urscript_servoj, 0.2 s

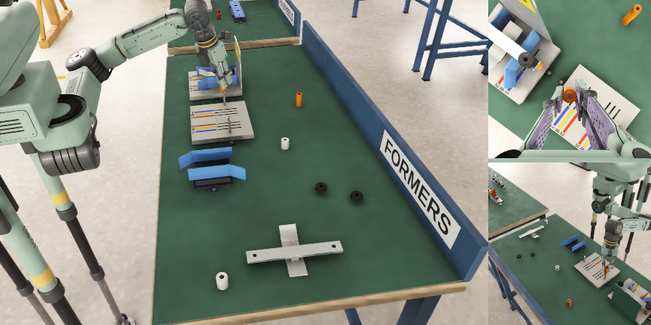R joints -93 94 69 101 -86 -96 141, 641 379 119, 26 17 -95, 53 -85 0, 19. Torso joints 618. Base. Camera 487 -764 687, 14 77 -63, 98 -21 -4
servoj([-1.6253, 1.6391, 1.1991, 1.7571, -1.4988, -1.6804, 2.4595])
rq_move(214)
set_torso([0.618])
set_base([0.000, 0.000, 0.0000])

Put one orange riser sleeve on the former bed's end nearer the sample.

servoj([-1.6265, 1.6286, 1.2079, 1.7632, -1.4896, -1.6760, 2.4606])
rq_move(230)
